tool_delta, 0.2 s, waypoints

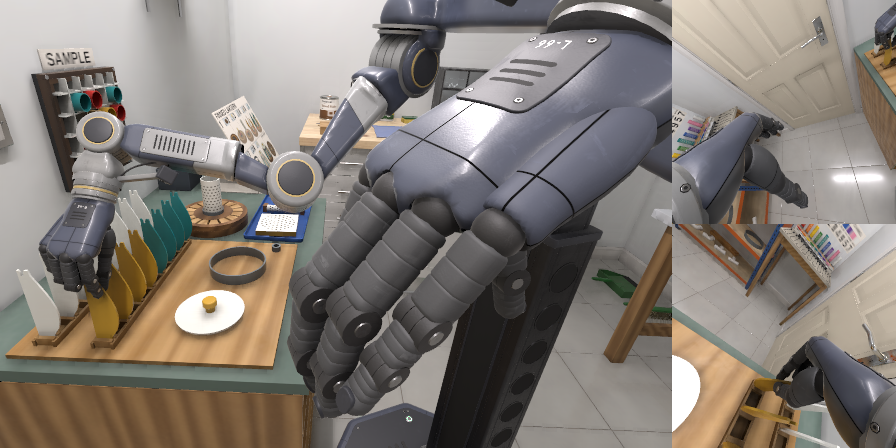R -354 363 468, -7 100 0, -1 0 -100, 0, tips 15 35 124, 17 51 125, 6 44 74, -10 41 66, -21 39 59. L 51 127 149, 0 100 0, 94 0 35, 96, tips 15 12 123, 21 -106 124, 4 -106 125, -13 -107 122, -28 -104 102. Base. Camera 485, 2 44 90, 100 -5 0

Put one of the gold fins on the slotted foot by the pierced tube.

R500500500500500500501t501508497i501494498m500500497r500500497l500500498 L500500500 B500500500
